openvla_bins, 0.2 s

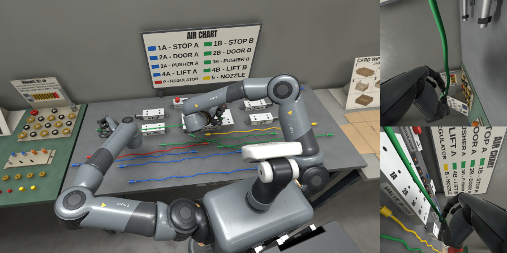R 152 -39 975, 73 34 59, 6 -90 44, 1, tips 17 34 108, 25 57 110, 6 45 63, -14 44 56. L -428 16 948, -92 29 27, 17 91 -38, 2, tips 17 -32 108, 25 -56 108, 6 -45 63, -14 -43 56. Base. Camera 854, -3 -64 -77

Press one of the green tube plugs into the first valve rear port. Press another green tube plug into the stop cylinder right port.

128 128 128 128 128 128 0 128 128 128 128 128 128 128 128 129 128 128 128 126 128 127 128 122 133 0 128 128 128 128 128 128 128 128 128 128 128 128 128 128 128
